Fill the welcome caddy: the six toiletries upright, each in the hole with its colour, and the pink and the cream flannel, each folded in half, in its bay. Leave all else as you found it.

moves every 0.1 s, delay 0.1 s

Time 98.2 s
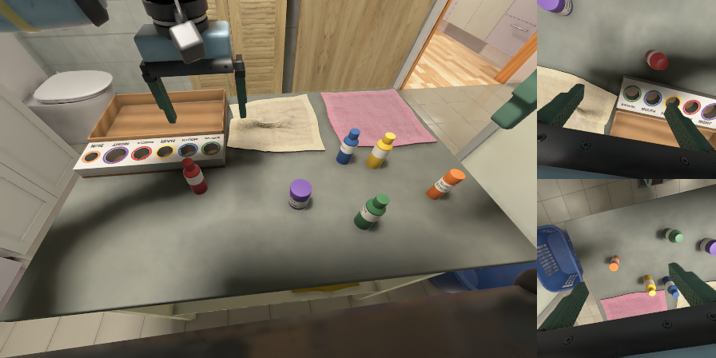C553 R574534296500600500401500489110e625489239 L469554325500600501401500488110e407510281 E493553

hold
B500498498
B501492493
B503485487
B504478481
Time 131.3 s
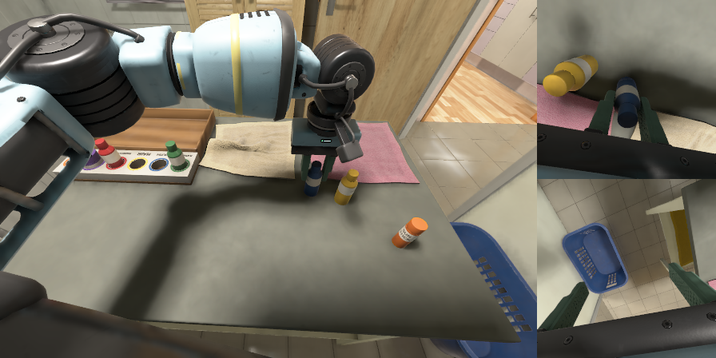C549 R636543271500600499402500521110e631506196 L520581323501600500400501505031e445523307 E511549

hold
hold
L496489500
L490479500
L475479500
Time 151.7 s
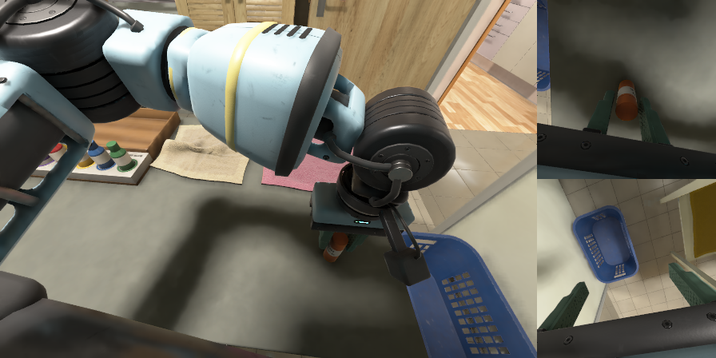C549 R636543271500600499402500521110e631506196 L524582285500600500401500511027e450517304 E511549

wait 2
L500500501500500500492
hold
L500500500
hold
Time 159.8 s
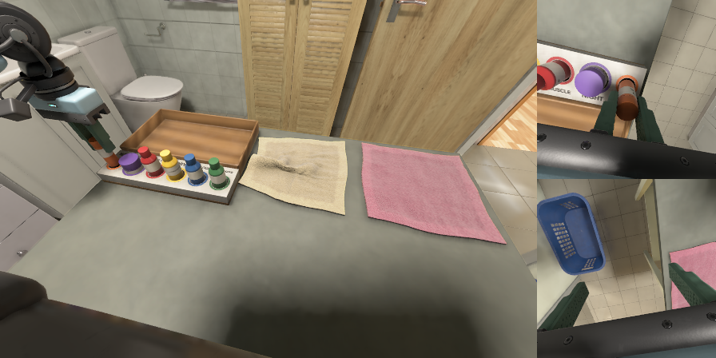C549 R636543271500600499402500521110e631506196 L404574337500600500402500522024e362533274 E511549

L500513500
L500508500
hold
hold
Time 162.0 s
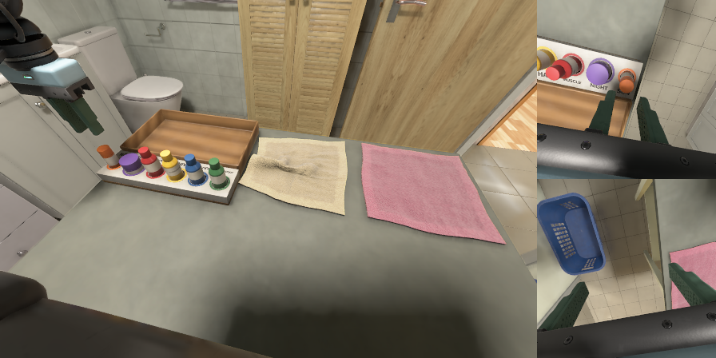C549 R636543271500600499402500521110e631506196 L404562337501600500402500522031e364529275 E511549

B528482460
B529481460
B520487472
hold
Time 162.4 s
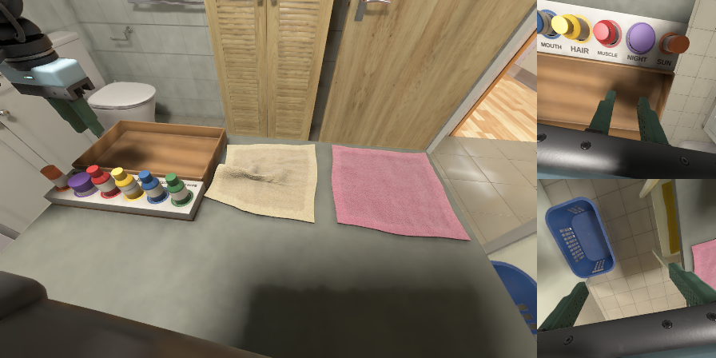C549 R636543271500600499402500521110e630506195 L404562337500600500402500522031e363529274 E511549

hold
hold
hold
hold
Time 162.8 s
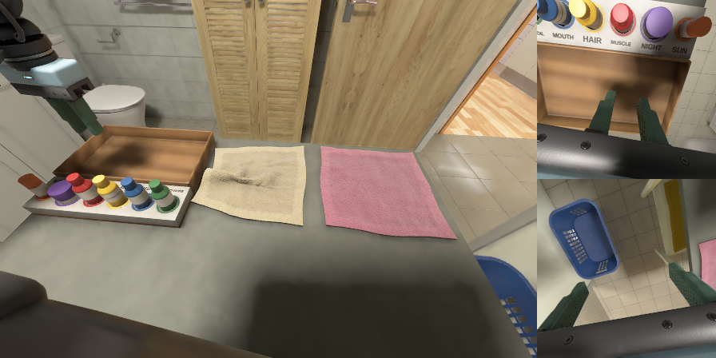C549 R636543271500600500402501521110e631506197 L404562337501600500402501521031e364529276 E511549

hold
hold
hold
hold
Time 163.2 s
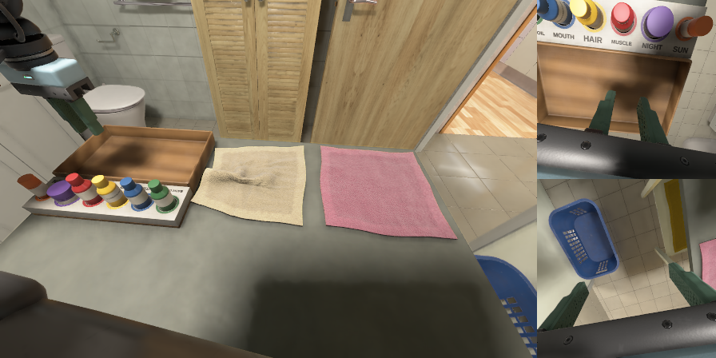C549 R636543271500600499402500521110e631506196 L404562337500600500402500522031e364529275 E511549

hold
hold
R501500499500501500500
R502501497500503501500
R503503496501505501500
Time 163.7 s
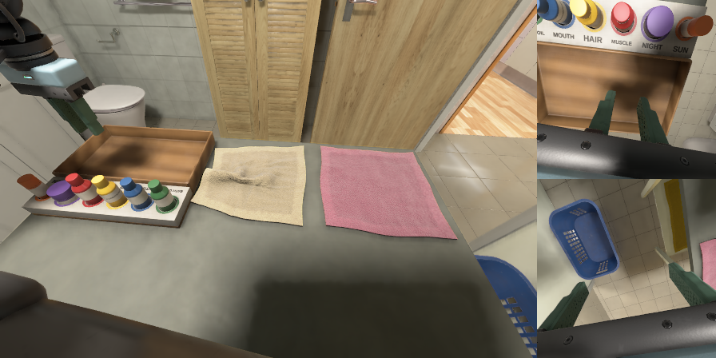C549 R637543270500600499402500522110e631506196 L404562337500600500402500521031e364529275 E511549

R504504495501507502500e502505494
R504505494501508502500e501504493
R504505493501510503500e502507492
R504507493501511503500e503510491
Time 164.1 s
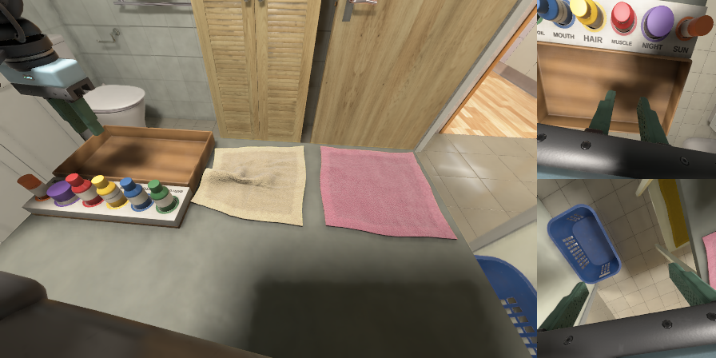C549 R638545268497600501406497533110e631509194 L404562337500600500402500521031e364529275 E511549

R505508493501512504500e503512491
R504510492501514505500e503513491
R503511493501514505500e504516492
R502512494501515505500e504516493
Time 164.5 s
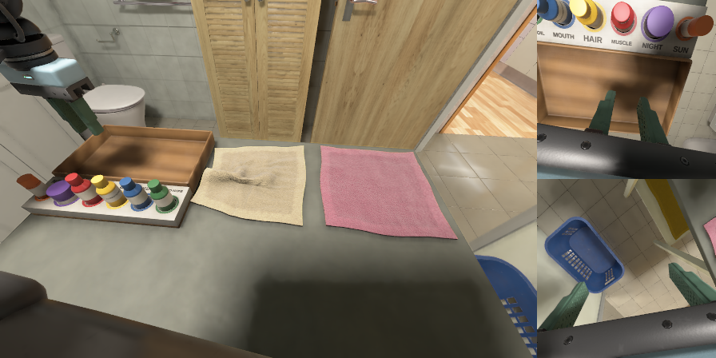C549 R640549265491600504414490551110e633514189 L404561337500600500402500521031e364529275 E511549

R500514496500515506500
R498515498500515507500
R496516500499516508500
R494516502499516508500e504520501
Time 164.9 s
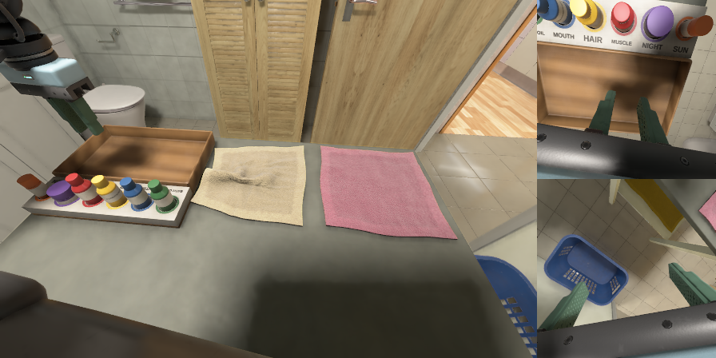C549 R639555263483598508430482569110e635522187 L404561337501600500402500521031e364529275 E511549

R491516505499515508500e504521503
R488515508498514508500e504522506
R486514510497513507500e504521509
R484513513497512507500
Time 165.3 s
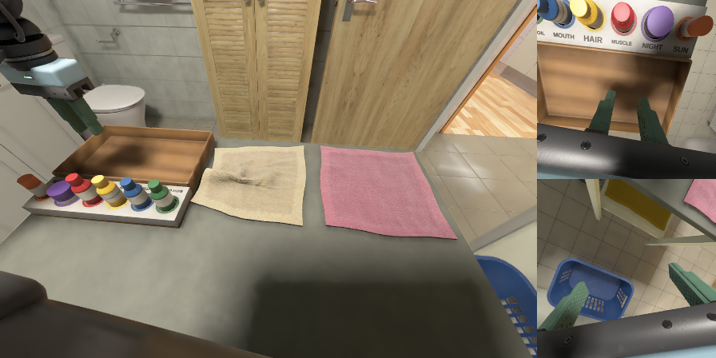C549 R635562266473596510450477583110e636531188 L404562337500600500402500521031e364529275 E511549

R482511515496512507500
R480509517496512506500
R478507519496511505500e502515519
R477504519495509505500e501502518 Le501498499
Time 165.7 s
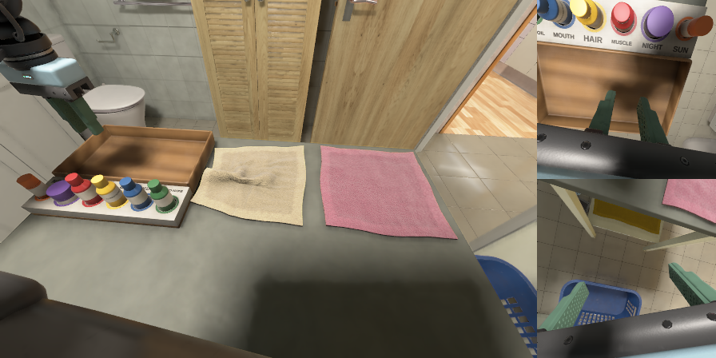C549 R626567273466593510468478592110e638542195 L404561337500600500402500521031e364529275 E511549

R476501519495509504500e501500520
R474500520495509503500e500503523
R475498518495508501500e499503524
R476496517495507500500e499498522
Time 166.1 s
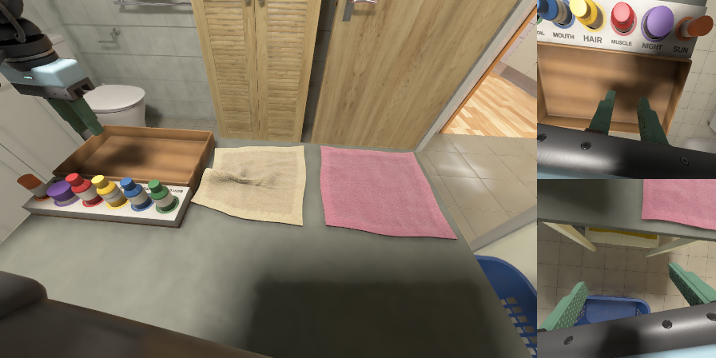C549 R616567282463593508482485597110e638543204 L404562337500600500402500521031e364529275 E511549

R476495516495507499500e498496523
R478493515496507498500e497495523
R479493513496507498500e497492520
R481493511496507497500e497490518
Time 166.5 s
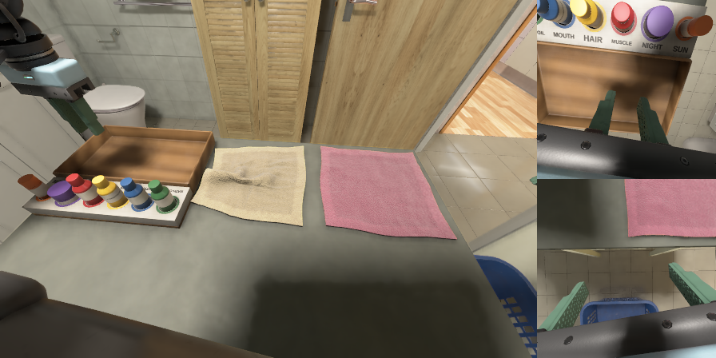C549 R606565289466594505492492599110e637542214 L404562337500600500402500521031e364529275 E511549

R482492510497506496500e497489516
R484492509497506496500e496488516
R486492508497506496500e496489515
R489493506498505496500e497489511
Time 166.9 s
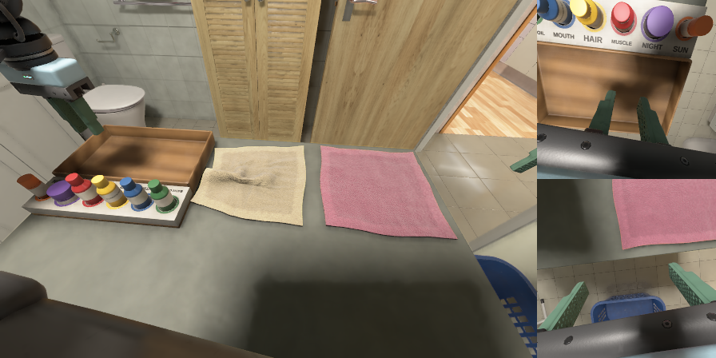C549 R598561293472596503502498600110e635537222 L404562337500600500402500521031e364529275 E511549

R490494505499505496500e497490509
R491494504499504497500e498492508
R493495503499503497500e496492507
R495496503499503498500e497492505
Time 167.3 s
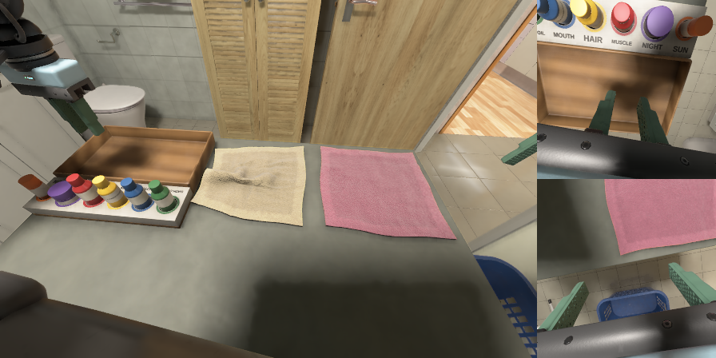C549 R594559295477597502509500600110e634533226 L404562337500600500402500521031e364529275 E511549

R496497502499503498500
R498498501
hold
R500500500
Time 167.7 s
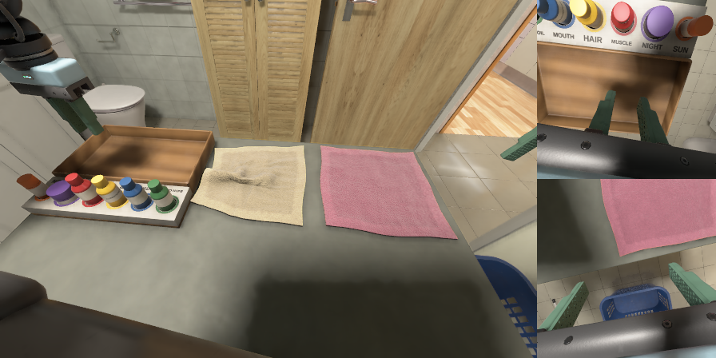C549 R593557296480598502512500599110e633530228 L404561337500600500402500521031e364529275 E511549

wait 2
R499501502500500500460 L511501499499496500515
R499503505500500500460 L523502499499492499500
R499505508500500500460 L534503499499488499500
R498505510 L541504498498485499500
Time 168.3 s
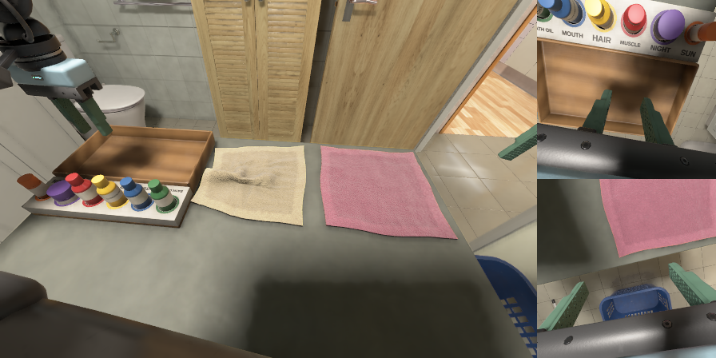C549 R592558297480598502512500599110e633530229 L409562337501600499401501516046e365529277 E511549

R498505511 L545504498498483499500
R498506511500500500460 L548504497498482498500e519495519
R498507511500500500465 L549505497498482498500e521493519
R498506510 L547504498498483499500
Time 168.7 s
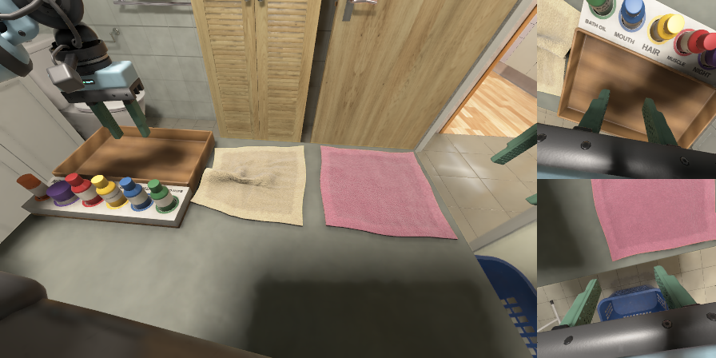C549 R591560301480598502512500599067e631531233 L428564336503600497401503490046e373527285 E511549

R498506510 L547504498498483499500
R498506511 L548504498498482498500
R498506511 L548505498498482498500
R498506511 L548505498498482498500e529495517
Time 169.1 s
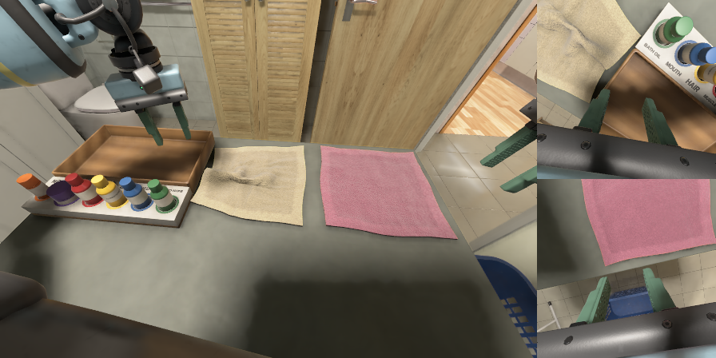C549 R590563306480598502512500599046e630532237 L449565335506600496407504464046e384525294 E511549

R497506511501500500500 L548504498498482498500e531494516
R498506511 L548504498498482499500e532496515
R498506511 L548504498498482499500e534497514
R498506511 L548504498498482498500e534496512
